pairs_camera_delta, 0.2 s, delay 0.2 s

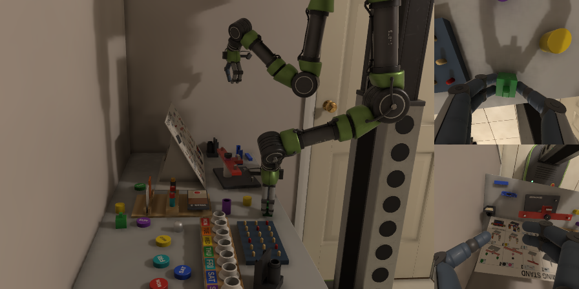R 66 -271 1686, -2 96 28, 34 27 -90, 46, tips 0 -32 130, 12 31 131, -12 31 131. L 167 205 1267, -3 96 28, 18 -27 95, 27, tips 0 22 145, 12 -22 147, -12 -22 147. Base. Camera 578, 2 -96 -28

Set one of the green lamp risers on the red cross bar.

R: position x=+0 y=+0 z=+0 grip=+1 thumb thumb_x=+0 thumb_y=+0 thumb_z=+0 index index_x=+0 index_y=+0 index_z=+0 middle middle_x=+0 middle_y=+0 middle_z=+0 | L: position x=-7 y=-49 z=+1 rotation rx=+0.0 ry=-1.4 rz=-0.5 grip=-15 thumb thumb_x=+0 thumb_y=-17 thumb_z=-6 index index_x=+0 index_y=+14 index_z=-5 middle middle_x=+0 middle_y=+13 middle_z=-4 | base forward=+0 left=+0 turn_left=+0.0
